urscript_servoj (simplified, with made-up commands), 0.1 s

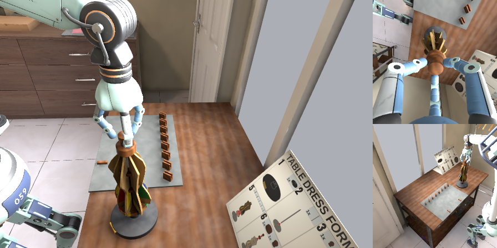R joints 12 8 88 2 76 -5, 449 -89 358, 0 0 -100, 99 -13 0, 37, tips 0 -27 146, 23 14 146, -23 13 147. Torso joints 250. Base. Camera 554 -508 717, 8 79 -61, 100 -4 7
servoj([0.2067, 0.1418, 1.5291, 0.0363, 1.3204, -0.0865])
rq_move(188)
set_thumb([0.000, -0.027, 0.146])
set_index([0.023, 0.014, 0.146])
set_middle([-0.023, 0.013, 0.147])
set_torso([0.250])
set_base([0.000, 0.000, 0.0000])

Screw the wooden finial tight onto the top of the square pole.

servoj([0.2052, 0.1421, 1.5286, 0.0337, 1.3213, -0.5381])
set_thumb([0.000, -0.027, 0.147])
set_index([0.022, 0.013, 0.146])
set_middle([-0.024, 0.012, 0.147])
